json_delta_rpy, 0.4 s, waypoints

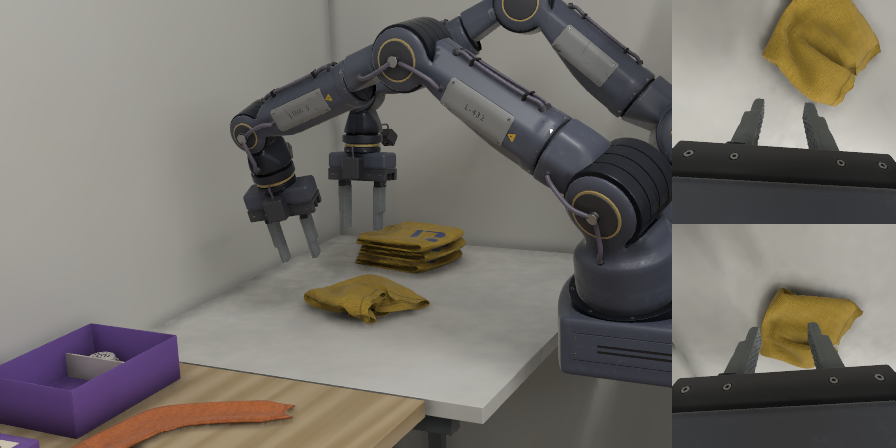R 590 -88 907, -1 12 -99, -100 0 1, 50. L 616 85 896, -11 -26 -96, -97 -19 17, 42. Base. Camera -308 1589 1362, 48 -85 -23, -87 -48 -5

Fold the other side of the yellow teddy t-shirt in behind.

{"right": {"position": {"x": 7.1, "y": -1.6, "z": -19.7}, "rotation": {"roll": 0.8, "pitch": 0.8, "yaw": -14.6}}, "left": {"position": {"x": 15.5, "y": -30.9, "z": -16.6}, "rotation": {"roll": -3.4, "pitch": -5.4, "yaw": -11.6}, "grip": 0.40}, "base": {"forward": -0.4, "left": 0.0, "turn_left": 0.0}}
